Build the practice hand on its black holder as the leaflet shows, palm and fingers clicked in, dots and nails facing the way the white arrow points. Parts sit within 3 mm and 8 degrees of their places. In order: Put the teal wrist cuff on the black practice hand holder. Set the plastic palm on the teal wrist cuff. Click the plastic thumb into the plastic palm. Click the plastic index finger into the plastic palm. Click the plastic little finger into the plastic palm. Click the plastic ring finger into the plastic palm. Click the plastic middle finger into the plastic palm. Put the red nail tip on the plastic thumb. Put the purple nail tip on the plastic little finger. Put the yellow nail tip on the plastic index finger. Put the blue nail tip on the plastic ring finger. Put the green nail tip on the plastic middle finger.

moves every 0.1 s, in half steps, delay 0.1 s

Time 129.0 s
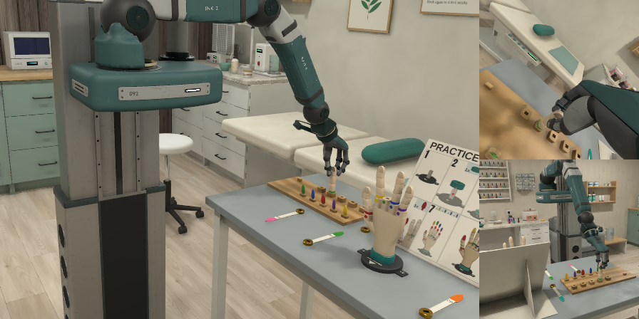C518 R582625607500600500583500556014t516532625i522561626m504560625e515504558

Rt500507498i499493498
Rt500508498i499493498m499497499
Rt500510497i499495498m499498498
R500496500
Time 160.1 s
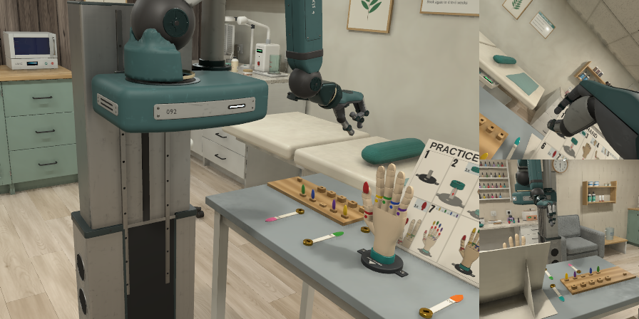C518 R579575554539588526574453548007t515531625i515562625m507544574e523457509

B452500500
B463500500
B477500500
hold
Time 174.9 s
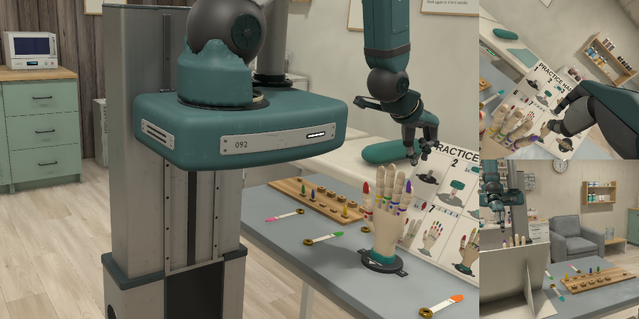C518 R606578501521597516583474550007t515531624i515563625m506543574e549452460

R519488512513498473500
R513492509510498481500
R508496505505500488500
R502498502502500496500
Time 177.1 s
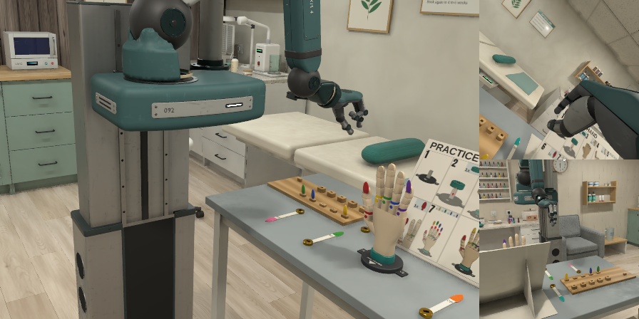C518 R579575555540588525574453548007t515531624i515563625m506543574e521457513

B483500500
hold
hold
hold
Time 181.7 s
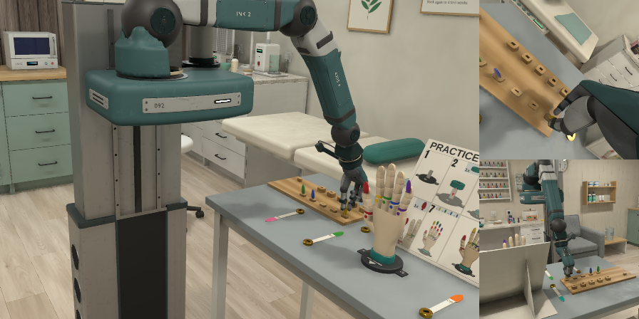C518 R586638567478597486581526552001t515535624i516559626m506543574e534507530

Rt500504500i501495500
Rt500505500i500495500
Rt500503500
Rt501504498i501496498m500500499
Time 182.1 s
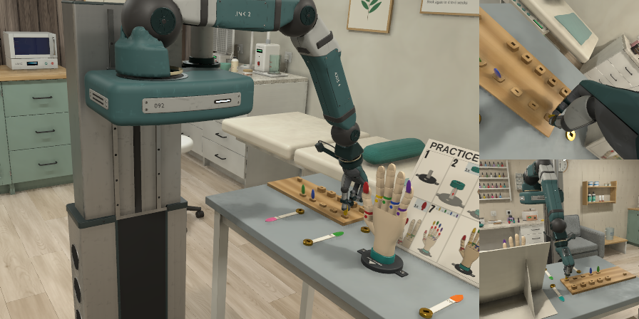C518 R586638567478597486581526552000t515539625i516555626m506543574e534507530

R500500498i501496498m500500497
hold
Rt500503499m500500497
Rm500500497
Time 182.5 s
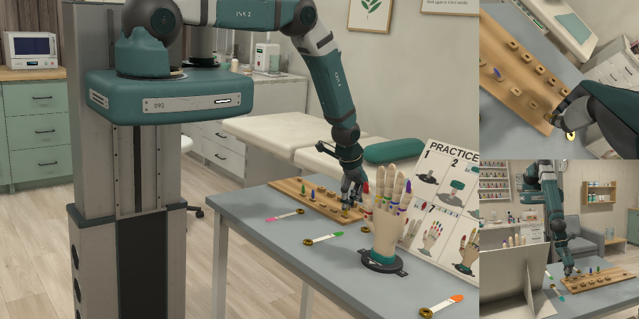C518 R586638567478597486581526552000t515539624i517554626m506544571e534507530

hold
R500492500
R500478500
R494456497502502498500
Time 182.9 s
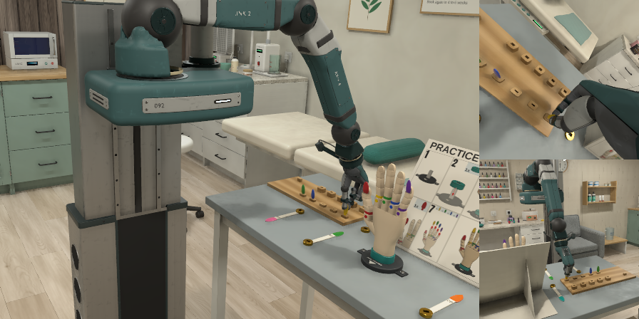C518 R586637567478597486581526552000t515539624i517554625m506544569e534506530

R489434493505502494500
R485416491505500492500
R483406488505500490500
R481402488507500491500
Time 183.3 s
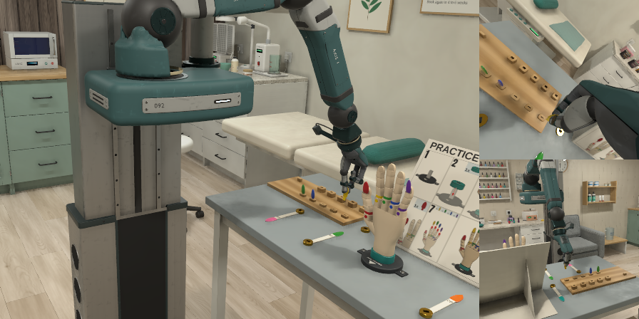C518 R584621566483598489583520552000t515539624i517554625m506544569e532492529

R479402488507500491500
R479402488505500490500
R481402488505500490500
R481404488505500490500
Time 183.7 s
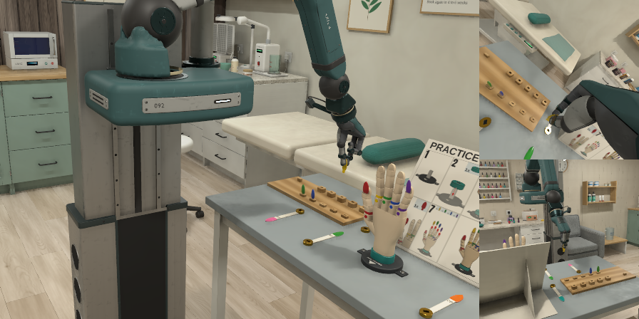C518 R580600564491599494584510553000t515539624i517554625m506544569e525471525

R479404486505500490500
R469412483507500491500
R452424477507500491500
R442446472507498491500
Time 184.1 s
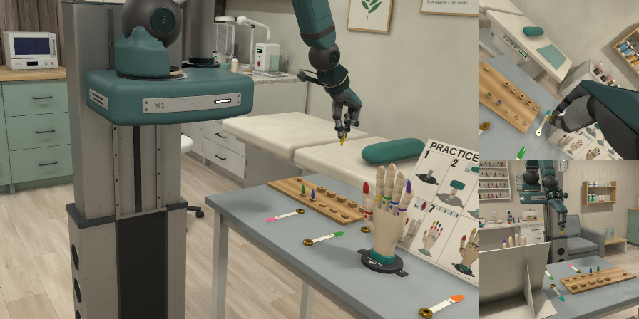C518 R574580560499600500585501553000t515539624i517554625m506544569e515454518

R444472475505498492500
R462490482502498496500
R483500492
R496502500
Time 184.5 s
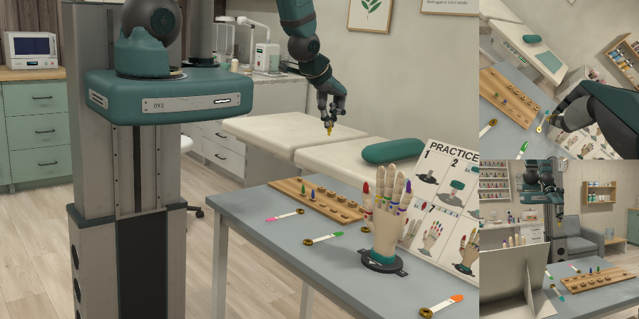C518 R565574556505600503584495554000t515539624i517554625m506544569e506445513

hold
hold
B504500500
B514500500
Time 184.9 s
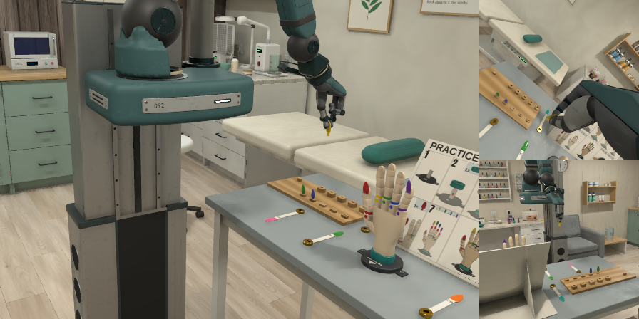C518 R565574556504600503584495554000t515539624i517554625m506544569e506445514

B529500500
B542500499
B552500499
B557500499
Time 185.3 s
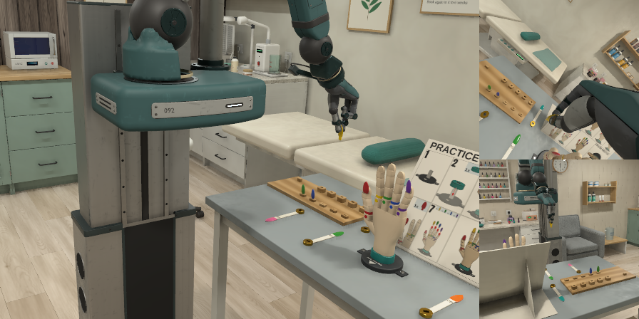C518 R572575544504600503584495554000t515539624i517554625m506544569e512445504

B557500500
B553500500
B544500500
B532500500
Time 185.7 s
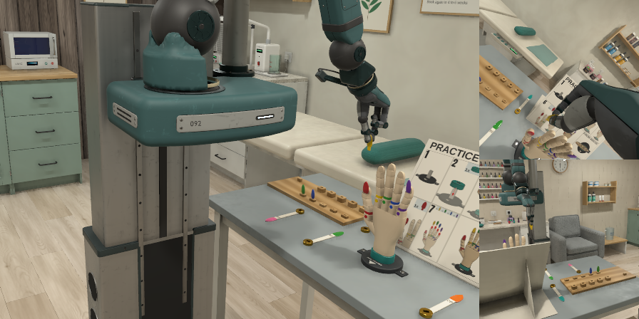C518 R585575523504600503584495554000t515539624i517554625m506544569e525445484

B517500500
hold
hold
hold
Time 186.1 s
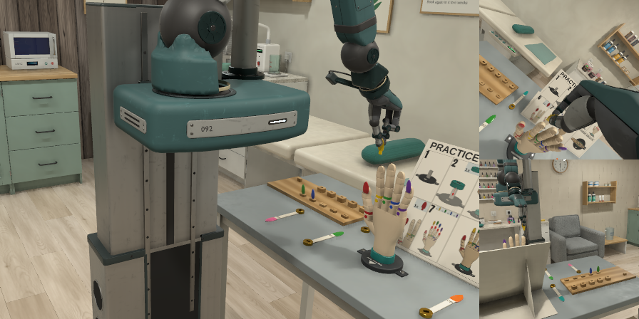C518 R589575518504600503584495554000t515539624i517554625m506544569e530445476

hold
hold
hold
R498502500500502500500
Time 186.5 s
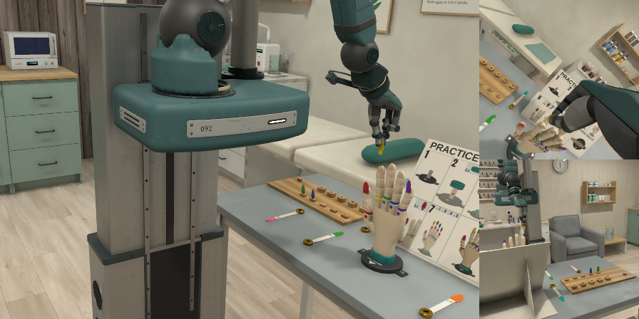C518 R589575518504600503584495554000t515539624i517554625m506544569e530445476

R501510488506508501500
R504522478510516501500
R504532484508512501500
R503536494504506500500
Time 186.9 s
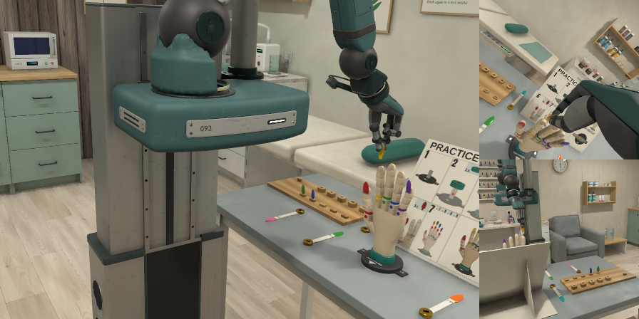C518 R589578516504600507588493548000t515539624i517554625m506544569e532446476

R502524498
R500508498
hold
hold
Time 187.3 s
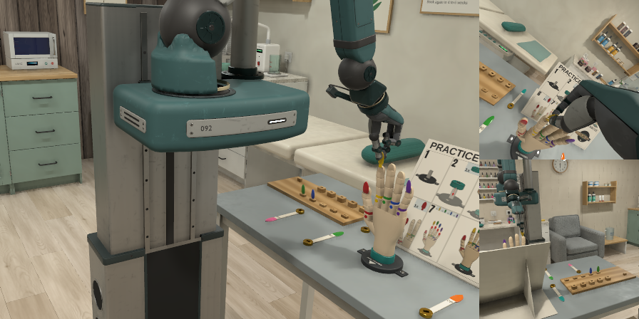C518 R589582515504600508588493546000t515539624i517554625m506544569e536450478

R500500500
hold
hold
hold
R502506502500500502500
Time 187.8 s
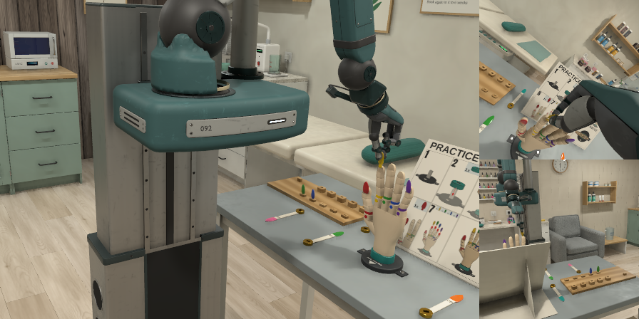C518 R589582515504600508588493546000t515539624i517554625m506544569e536450478

R504512504500502502500
R502516502500502502500
R500514500
R500508500
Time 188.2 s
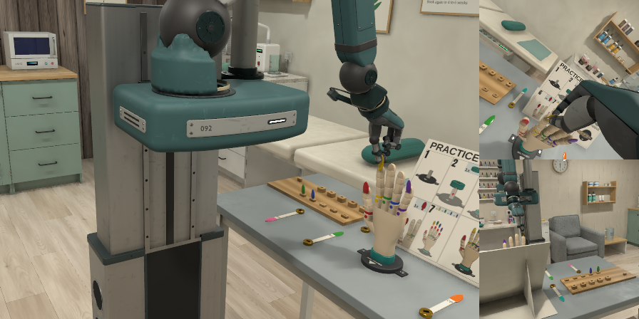C518 R590585516502600508589494546000t515539624i517554625m506544569e537452479

R500502500
hold
hold
R498504502500500500500
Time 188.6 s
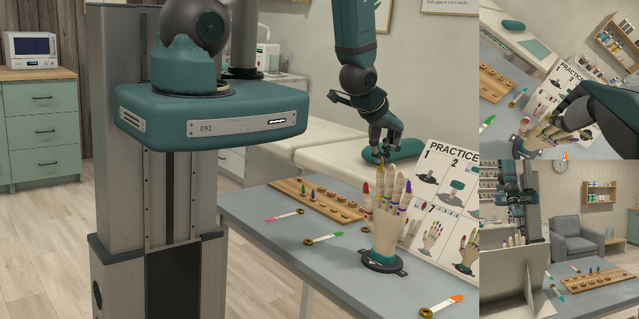C518 R590585516502600508589494546000t515539624i517554625m506544569e538452479

R498510504
hold
hold
hold
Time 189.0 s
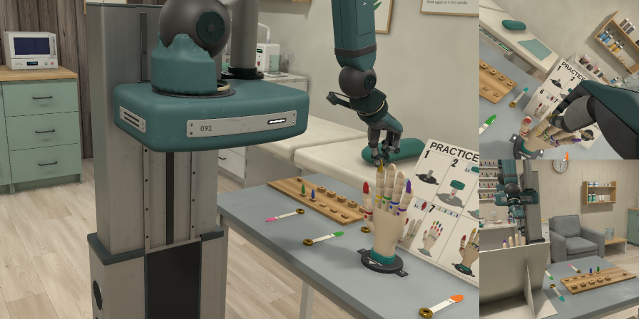C518 R589587517502600508589494546000t515539624i517554625m506544569e538453480

Rt501502499i500497499
Rt500501500i500499500
Rt500499500i500501500
Rt500497500i500503500
